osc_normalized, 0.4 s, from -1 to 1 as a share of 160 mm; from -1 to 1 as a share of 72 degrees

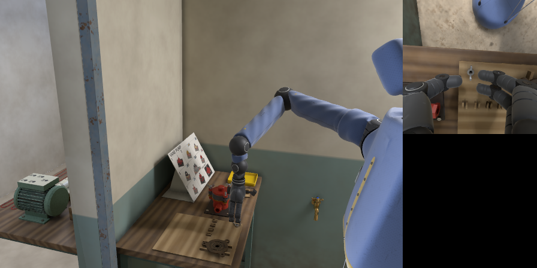R 613 -239 52, -1 4 -100, -10 99 4, 28, tips 0 -26 159, 15 25 160, -15 24 160. Base. Camera 295 1045 882, 35 -89 -30, -93 -37 1

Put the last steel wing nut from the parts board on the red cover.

[-0.012, 0.012, -0.031, 0.001, -0.005, -0.009, 0.63, 0.000, 0.000, 0.000, 0.000, 0.000, 0.000, 0.000, 0.000, 0.000, 0.000, 0.000, 0.000]
